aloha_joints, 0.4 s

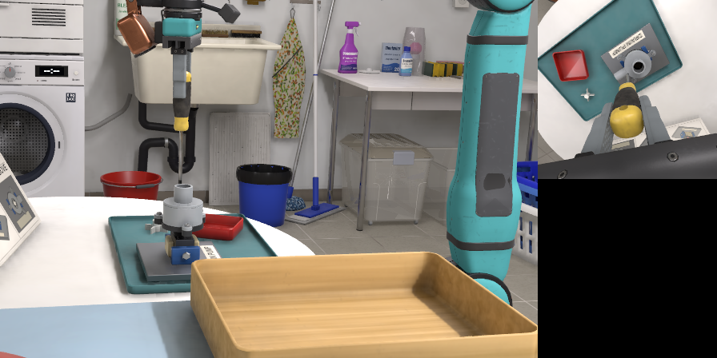R joints 8 -5 99 0 87 13, 599 -72 1021, -1 0 -100, 35 94 0, 31. Camera 874 1430 1217, -27 -94 -22, -96 27 5
[0.134, -0.089, 1.722, 0.000, 1.513, 0.225, 0.28]

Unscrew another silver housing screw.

[0.127, -0.067, 1.702, -0.002, 1.507, 1.252, 0.21]
